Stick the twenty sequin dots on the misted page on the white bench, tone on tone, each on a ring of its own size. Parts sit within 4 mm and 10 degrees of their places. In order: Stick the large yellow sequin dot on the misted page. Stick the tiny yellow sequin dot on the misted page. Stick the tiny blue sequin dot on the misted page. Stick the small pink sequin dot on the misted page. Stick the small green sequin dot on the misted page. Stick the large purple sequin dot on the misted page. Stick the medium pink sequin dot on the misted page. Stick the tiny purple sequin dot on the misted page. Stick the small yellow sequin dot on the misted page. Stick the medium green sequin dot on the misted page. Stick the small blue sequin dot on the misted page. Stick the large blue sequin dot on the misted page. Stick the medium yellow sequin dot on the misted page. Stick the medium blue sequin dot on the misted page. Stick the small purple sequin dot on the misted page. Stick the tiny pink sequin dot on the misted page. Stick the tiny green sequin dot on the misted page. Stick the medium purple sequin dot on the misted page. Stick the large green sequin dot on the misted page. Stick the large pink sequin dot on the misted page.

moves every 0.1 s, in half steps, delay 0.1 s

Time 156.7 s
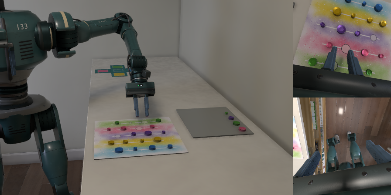C519 R388562469499600500410499456110e319516445 L498617532510582444402499482026e471540627

L601498536500460500500e502508498
L603498535500462500500
L603498535500462500500
L601498536500462498500
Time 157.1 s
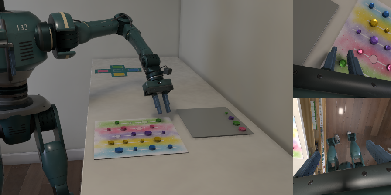C519 R388562469499600500410499456110e319517445 L519617539525582449411499455026e471541627

L601500536500462498500
L601500534500462498500e523512480
L601502536502462500500e526514475
L601502536502462500500e528508471
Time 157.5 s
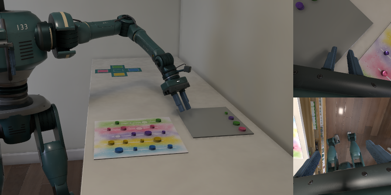C519 R388562469499600500410499455110e319516445 L538617545537582456424500435026e475542623

L601504536500462500500e533508464
L601502536500460498500e534510462
L601504536502460498500
L599504536502462500500
